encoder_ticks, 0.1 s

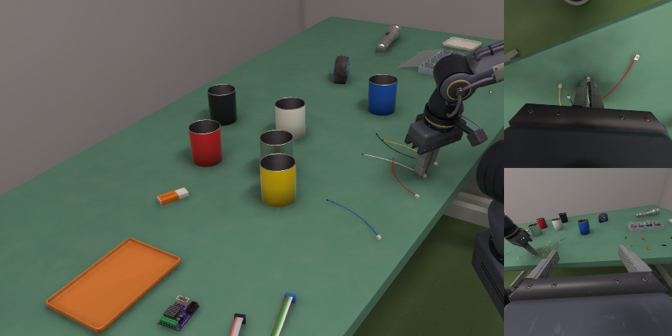R joints 4 2 -5 140 94 55 35, 381 -80 153, 53 83 -15, 84 -55 -7, 110. L joints 110 -62 54 142 55 59 122, 264 300 18, 22 11 -97, -46 89 0, 5. Torso joints 380. Camera -821 680 679, 86 -2 -50, -5 -100 -5
2097,2068,1987,3639,3114,2669,2448,110,3297,1347,2665,3666,2672,2714,3440,5,380

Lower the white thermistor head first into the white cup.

2097,2068,1987,3639,3114,2669,2448,110,3287,1353,2649,3666,2628,2738,3426,0,380
